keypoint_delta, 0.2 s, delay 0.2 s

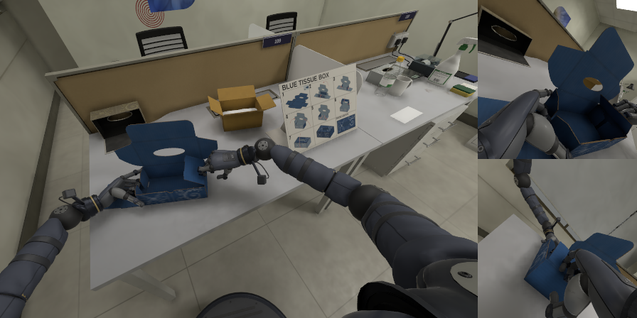R -105 546 408, -52 85 5, -84 -50 -19, 26, tips 16 17 107, 17 72 105, 6 43 74, -10 40 66, -21 39 60. L -334 570 381, 94 30 15, 16 2 -99, 90, tips 15 21 119, 23 -126 114, 6 -43 74, -9 -40 66, -20 -39 58. Base. Head -12 48. Camera 606, 0 74 67, 100 0 0

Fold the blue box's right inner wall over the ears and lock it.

R452493493535511506521518505t500500500i498508504m500500500r500500500l500500500 L499510500501494502503497493t500499500i500504502m500500499r500500500l499499501 B500500500 E499500
